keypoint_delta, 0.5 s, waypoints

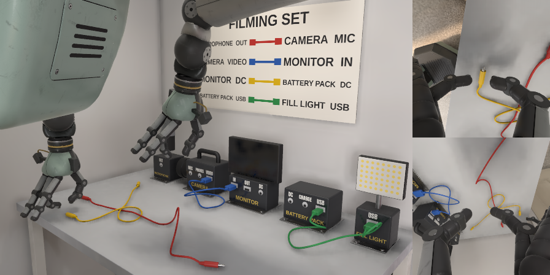R -66 203 860, -16 96 21, -78 0 -62, 28, tips 0 -24 145, 23 102 130, 0 22 146, -23 98 133. L -364 363 931, -1 100 1, 52 -1 86, 25, tips 0 22 129, 23 -98 133, 0 -21 130, -23 -102 129. Base. Camera 395, 0 20 98, 100 0 0

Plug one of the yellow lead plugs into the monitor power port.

R500500500503500503496500498t500499500i500501500m500500500r500504496 L507530500496500490503500511t500494501i500495495m500507501r500499500 B500500500
